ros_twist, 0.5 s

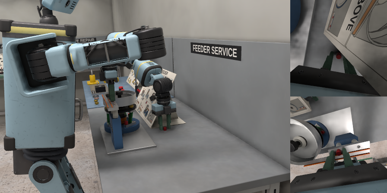R 229 -32 216, -1 1 -100, -1 -100 -1, 25. L 481 36 18, 0 0 -100, 99 15 0, 31. Base. Camera 101 -1165 494, 23 94 -24, 97 -25 -6

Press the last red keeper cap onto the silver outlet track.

right_twist: {linear: {x: 0.000, y: 0.000, z: 0.000}, angular: {x: 0.00, y: 0.00, z: 0.00}}
right_gripper: {position: 0.025}
left_twist: {linear: {x: 0.001, y: 0.000, z: -0.001}, angular: {x: 0.00, y: 0.00, z: 0.00}}
left_gripper: {position: 0.000}
cmd_vel: {linear: {x: 0.000, y: 0.000}, angular: {z: 0.000}}
